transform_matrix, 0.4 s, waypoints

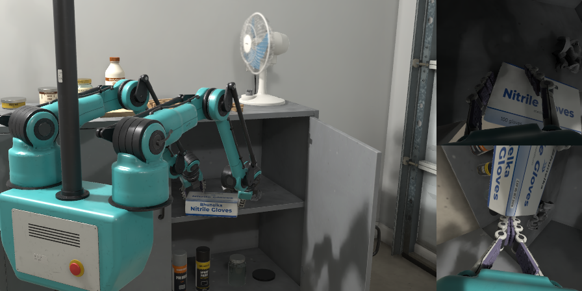R 791 -173 56, 59 36 -72, 69 23 68, 0. L 786 42 71, 65 24 -72, 66 -66 37, 69. Camera -1092 -904 777, 89 40 -23, 41 -91 2
right matrix: -0.412 0.691 0.594 0.791 0.905 0.234 0.355 -0.173 0.107 0.684 -0.722 0.056; gripper: 0.000
left matrix: 0.384 0.658 0.648 0.786 0.714 -0.656 0.244 0.042 0.585 0.369 -0.722 0.071; gripper: 0.069

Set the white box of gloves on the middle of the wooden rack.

right matrix: -0.414 0.692 0.591 0.787 0.904 0.234 0.359 -0.165 0.110 0.683 -0.722 0.059
left matrix: 0.381 0.656 0.651 0.788 0.712 -0.658 0.246 0.034 0.590 0.370 -0.718 0.073
